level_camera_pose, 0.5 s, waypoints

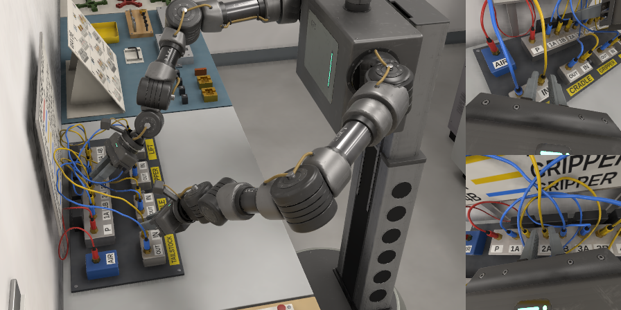R -351 1033 1299, -70 65 -29, -39 0 92, 21. L -195 1042 1134, -70 62 36, 46 0 89, 21. Base. Camera 1135, 1 59 81, 100 -1 0
R412758575430565471461500592021 L451760534430562536546500589021 B500500500

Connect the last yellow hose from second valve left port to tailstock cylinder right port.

R433731583432561458448501585021 L457738533427559533541500591021
